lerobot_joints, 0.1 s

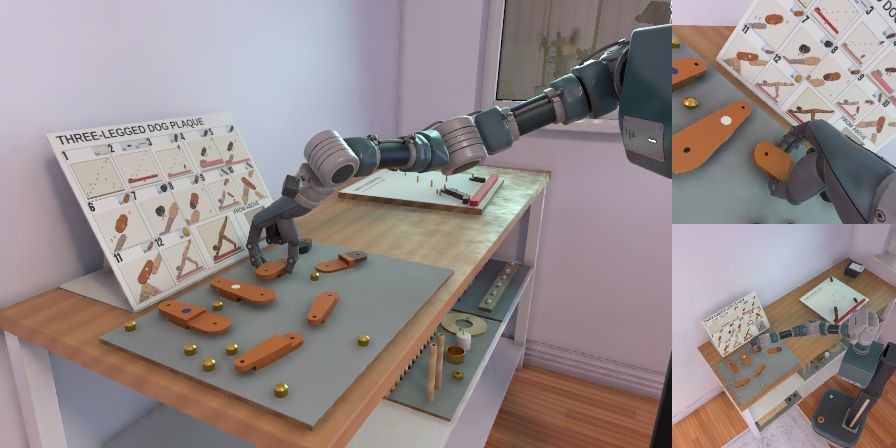R joints 64 3 -65 58 21 -79 68, 696 41 25, 0 0 -100, 95 -31 0, 41, tips 15 19 124, 24 75 125, 6 75 125, -10 40 66, -22 39 60. Torso joints 653. Base. Camera 492 859 368, 11 -95 -31, -99 -11 0
{"j1.pos": 63.6, "j2.pos": 2.6, "j3.pos": -65.4, "j4.pos": 57.7, "j5.pos": 21.3, "j6.pos": -79.2, "j7.pos": 68.4, "grip.pos": 43, "thumb_x.pos": 15.3, "thumb_y.pos": 18.9, "thumb_z.pos": 124.1, "index_x.pos": 23.5, "index_y.pos": 74.9, "index_z.pos": 125.1, "middle_x.pos": 5.8, "middle_y.pos": 74.7, "middle_z.pos": 125.2, "ring_x.pos": -9.7, "ring_y.pos": 40.2, "ring_z.pos": 66.2, "little_x.pos": -21.6, "little_y.pos": 39.2, "little_z.pos": 59.8, "t1.pos": 652.5, "forward.pos": 0.0, "left.pos": 0.0, "turn_left.pos": 0.0}

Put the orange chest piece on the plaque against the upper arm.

{"j1.pos": 63.6, "j2.pos": 2.6, "j3.pos": -65.4, "j4.pos": 57.7, "j5.pos": 21.3, "j6.pos": -79.2, "j7.pos": 68.4, "grip.pos": 26, "thumb_x.pos": 15.2, "thumb_y.pos": 22.0, "thumb_z.pos": 124.1, "index_x.pos": 23.6, "index_y.pos": 72.6, "index_z.pos": 125.2, "middle_x.pos": 5.8, "middle_y.pos": 70.7, "middle_z.pos": 125.2, "ring_x.pos": -10.5, "ring_y.pos": 40.3, "ring_z.pos": 65.8, "little_x.pos": -21.3, "little_y.pos": 39.3, "little_z.pos": 59.6, "t1.pos": 652.6, "forward.pos": -0.1, "left.pos": -0.1, "turn_left.pos": 0.0}
